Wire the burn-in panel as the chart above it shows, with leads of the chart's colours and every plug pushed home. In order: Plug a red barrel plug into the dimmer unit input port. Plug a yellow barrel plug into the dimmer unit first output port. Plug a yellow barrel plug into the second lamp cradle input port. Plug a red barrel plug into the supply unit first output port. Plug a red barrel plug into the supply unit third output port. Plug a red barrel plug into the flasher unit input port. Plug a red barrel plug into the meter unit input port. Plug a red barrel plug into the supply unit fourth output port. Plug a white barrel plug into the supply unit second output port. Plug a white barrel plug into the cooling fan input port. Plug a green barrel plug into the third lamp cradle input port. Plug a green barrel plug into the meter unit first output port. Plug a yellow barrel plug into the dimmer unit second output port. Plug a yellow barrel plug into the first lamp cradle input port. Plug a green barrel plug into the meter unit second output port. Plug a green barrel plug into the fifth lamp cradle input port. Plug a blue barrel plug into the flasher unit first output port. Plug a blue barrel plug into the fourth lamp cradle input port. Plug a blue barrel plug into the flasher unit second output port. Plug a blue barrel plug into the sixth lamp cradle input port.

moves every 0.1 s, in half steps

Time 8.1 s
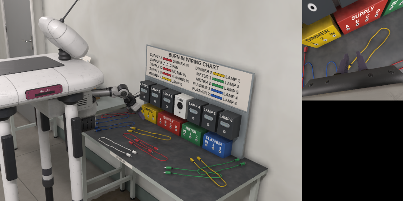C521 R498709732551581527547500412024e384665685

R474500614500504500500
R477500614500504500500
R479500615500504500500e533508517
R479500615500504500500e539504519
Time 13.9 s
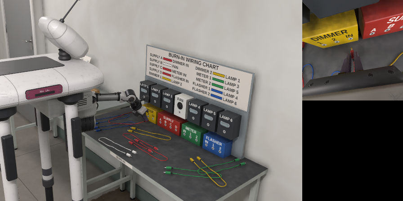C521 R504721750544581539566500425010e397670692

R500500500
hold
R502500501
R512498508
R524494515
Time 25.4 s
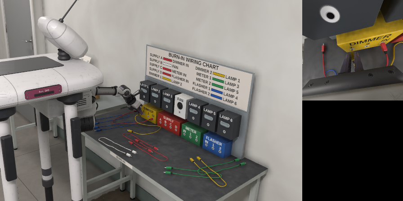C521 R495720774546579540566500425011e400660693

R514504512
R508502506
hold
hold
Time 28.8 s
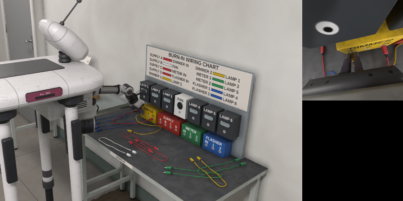C521 R497721775543582538566500425010e405659695

R500500500
hold
hold
hold
R500500500500500500510
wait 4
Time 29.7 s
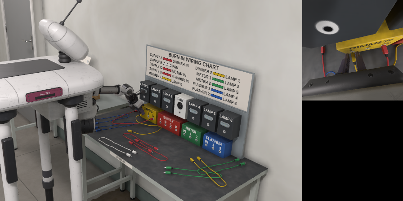C521 R497721775543582538566500425020e405659695

hold
R498500499
R491500492501500498500
R485500487
R488500490501500498500
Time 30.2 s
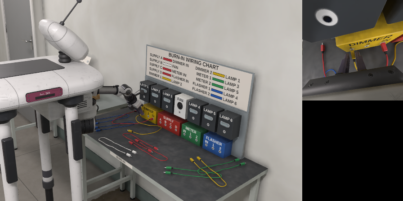C521 R495721773543582538566500425020e402659694

hold
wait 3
R500500500500500500480
hold
hold
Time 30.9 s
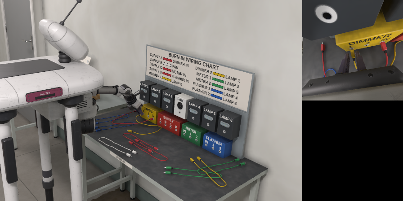C521 R495721773543582538566500425016e401659694

hold
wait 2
R502500501
R508500506
R514500512
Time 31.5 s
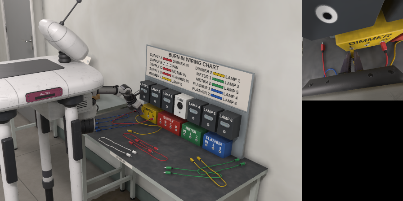C521 R495721773543582538566500425010e402659694

R518502515
R521502518
hold
hold
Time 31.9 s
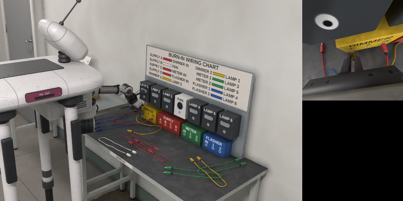C521 R496721774542583537566499425010e404660695

R509500508
R505500504
R505500504
R505500504
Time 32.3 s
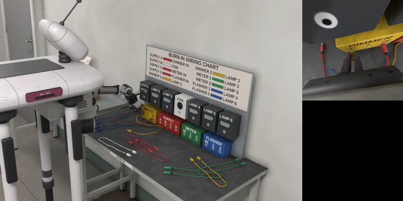C521 R496721774542582538567500425010e403660694

hold
hold
R500502500500500500500
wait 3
R500500500500500500514
hold
hold
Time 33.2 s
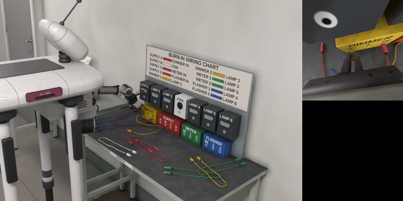C521 R496721774543582538567500425015e403660694

hold
hold
R489486491501502498500
R474470478
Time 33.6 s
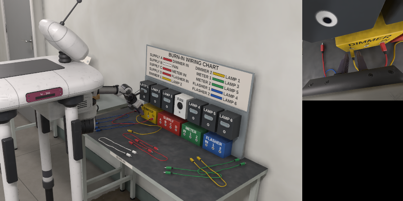C521 R495720773543582538566500425024e402660694

R450458457501500498500
R433458440501498498500e417458459
R423462430500488500500e415444449
R424466426500474500500
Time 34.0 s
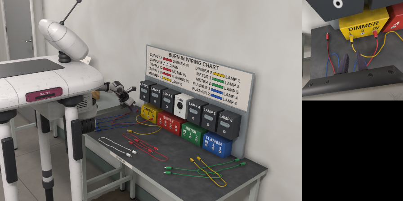C521 R481712761542581541570500429024e387652686

R449478439500454500500
R478488461500438500500
R502498473500430500500
R508500475500428500500e554468522
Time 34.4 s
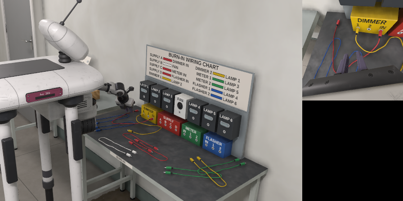C521 R477710752521581555593500463024e385642682

R506500471500428500500e562474526
R504498464500428500500
R502500454500428500500e559514532
R498500443500426500500e559524532
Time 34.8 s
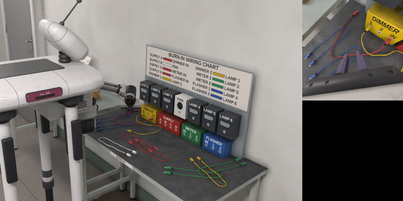C521 R478709744493581558599500512024e396639688

R497500435500426500500e565514529
R500500429500428500500
R506504424499428502500e577494520
R510512422499428502500e581500519
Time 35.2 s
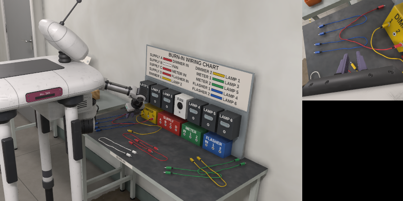C521 R478710730466581548581500558024e409641693

R520524430499432502500e583516520
R525540443500442500500e577524518
R524548463500458500500e561522512
R514546480500472500500e545514506
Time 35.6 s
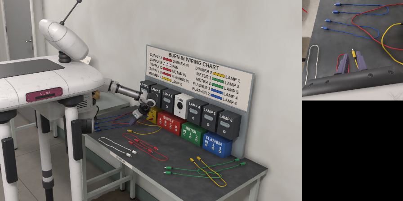C521 R483718720451581533555500583024e424644696

R505530491e521506502
Re507500501
R501502498498500499500
hold
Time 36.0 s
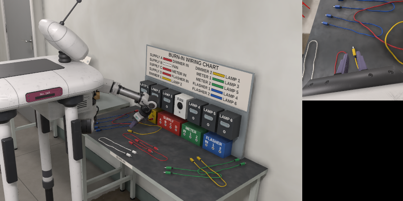C521 R483720720450581530552500586024e427645696

hold
R500500500500500500500
R499500502
R492514509e497500503
R484530516e493508505
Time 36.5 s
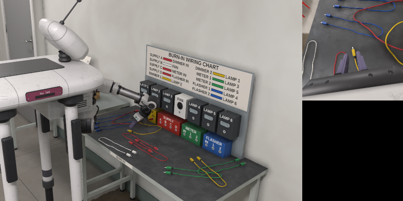C521 R482722721450581530552500586024e427645697

R486538514e493514505
R491534508
R497522503
R500514500
